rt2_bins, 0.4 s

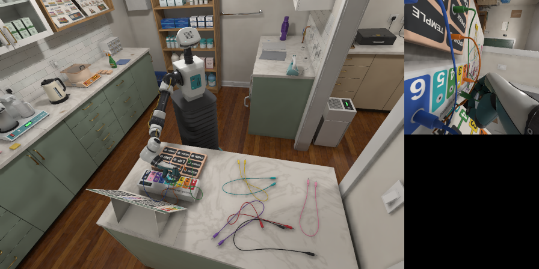R 650 -472 985, 78 -21 -59, 26 97 0, 0, tips 17 38 105, 19 53 107, 7 45 63, -10 42 56, -22 42 51. Base. Camera 1292 -550 1898, -67 30 -68, 48 87 -9

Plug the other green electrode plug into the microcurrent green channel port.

0 131 129 120 128 124 128 255 128 128 128 128 128 128 128 128 128 128 128 128 128 128 128 128 128 128
